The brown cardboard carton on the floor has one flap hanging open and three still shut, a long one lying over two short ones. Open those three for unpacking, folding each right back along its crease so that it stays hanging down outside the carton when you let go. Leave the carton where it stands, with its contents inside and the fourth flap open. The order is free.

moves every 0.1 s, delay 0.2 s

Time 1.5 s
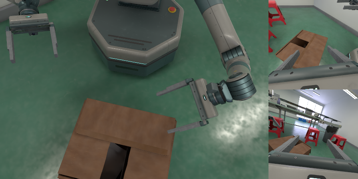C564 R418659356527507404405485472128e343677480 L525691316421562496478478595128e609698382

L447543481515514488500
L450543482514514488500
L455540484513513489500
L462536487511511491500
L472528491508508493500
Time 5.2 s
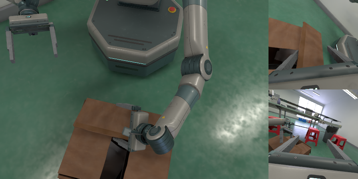C564 R418659356528507404405485472128e343677480 L487710321445571544509453588128e570680362

L514455557499499502500e548500508
L516466562498498502500
R502500499 L516476566496497503500
R508507492503502502500 L517488569495496503500
R517516482506504504500 L517499569495496503500
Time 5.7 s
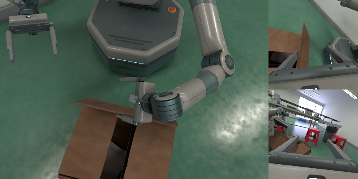C564 R418659356528507404405485472128e343677480 L492692341444572541508455589128e590679365

R528527471509506507500 L517513568495496503500
R536535463512507509500 L516525565495496503500
R542540458515509510500 L514536560494496503500
R544542456516509511500 L512544554494496503500
R545542456517510512500e561524404 L510552546494496503500
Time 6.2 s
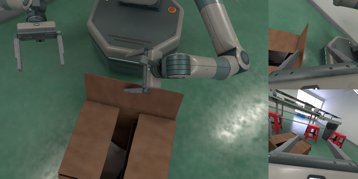C564 R426668347520518404405481476128e352689456 L498695367439573531503464593128e608688376

R544543457518510513500e565516410 L509558539495495503500
R544543458519511513500e569509415 L506563530494495503500
R543542458519511513500e572502422 L504567521494495502500
R542542459519512514500 L501569510494495502500
R541542459519512514500 L499571499494494502500
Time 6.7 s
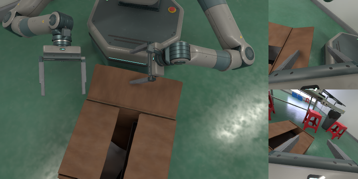C564 R444685329502542409406470483128e378695421 L501717383435573520498472596128e621702393

R540541461519512514500 L496569486494494502500
R539540462519512513500 L493566476494494502500
R537540463520511513500 L491556470494495501500
R535539465519511513500 L491545468495495501500
R530535470517510512500 L493532471495496500500
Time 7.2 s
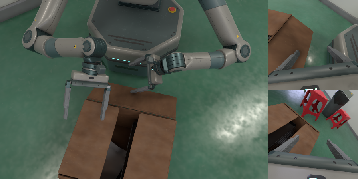C564 R461704311476564427411455489128e408691398 L499746379431572508491480598128e622713405

R523528476513508509500 L494521477
R514518485508505506500 L496511485497498500500
hold
hold
hold
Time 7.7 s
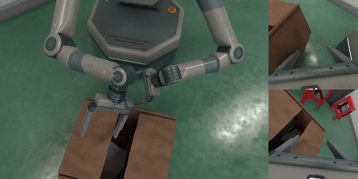C564 R470714303461571442417446489128e429686389 L497755370431572503488484598127e619717406

R500499500500500499500
hold
hold
hold
R499499501
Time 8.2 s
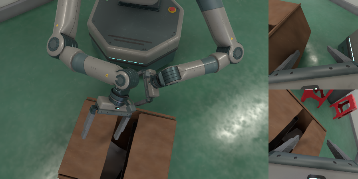C564 R471715302461572442417446489128e430685389 L497756370431572502487484598127e619717406

R499498501
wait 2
R494513487499504500500 L501491502499500499460
R488527474499507501500 L503482503498501498460
R481539467498510502500 L505470504496503496460
R475541468498511502500 L506461503495504494460
R476536476498508501500 L506456501494505492460
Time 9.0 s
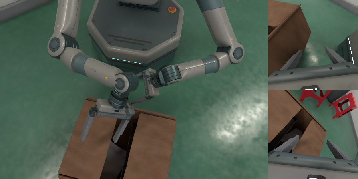C564 R468720297458572444416446493128e433686388 L498753370432573502487486598080e619715405

R478527483 L506454499494505491460
R484515491 L505454494493505491460
R488504497 L505455489492506490500
R493489500 L503457483491506490500
R495476501 L502460477491507489500
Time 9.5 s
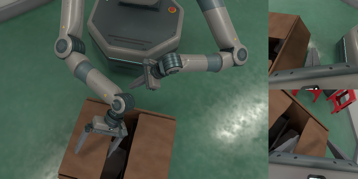C564 R460731289452570447417444501128e436687389 L500736370440580499493495600000e617706393

R494461502e493488496 L500465473491507489500
R491450503 L499470469491507488500
R484441504 L498476467490507488500
R478436506 L497480466490507488500
R469436508 L497484466490507488500
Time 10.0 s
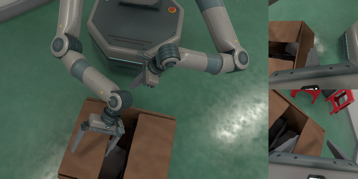C564 R458720290453570447417445501128e432682387 L500722360452587494502508600000e608695379

R462439510e458465498 L497486466490507488500
R453447513499500498500e444458502 L496489466490507488500
R447455515498500496500e433455509 L496491467490507488500
R441467518497499492500e426468519 L496493468490507488500
R438477520497499489500e426484528 L496495469489507488500
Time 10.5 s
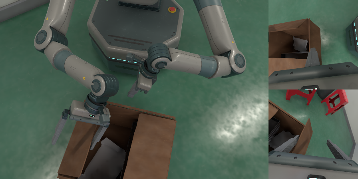C564 R445697293453570446416445501128e414668387 L499716346466593486514520597000e598686370

R435490521497499487500e429503536 L496496470489507488500
R435500521497499486500e433511541 L495497470490507489500
R436511521497499486500e438518545 L496498471490507489500
R438521520497499486500 L496499471490507489500
R442531518497499486500 L496500472490507488500
